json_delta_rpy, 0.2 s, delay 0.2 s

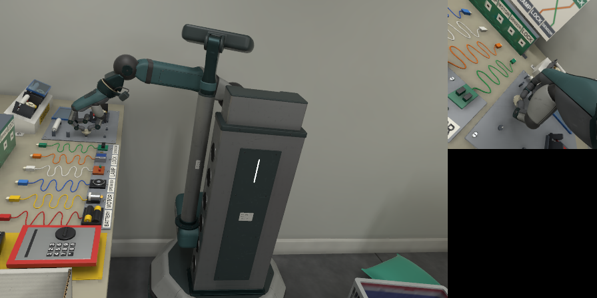R -16 523 799, 0 0 -100, -11 99 0, 1, tips 17 34 106, 19 56 108, 7 43 71. Base. Camera -1118 366 1290, 88 -23 -41, -18 -97 16

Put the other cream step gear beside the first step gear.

{"arm": {"position": {"x": -0.1, "y": 0.1, "z": 3.4}, "grip": 0.00, "middle": {"middle_x": 0.0, "middle_y": 0.1, "middle_z": -1.4}}}
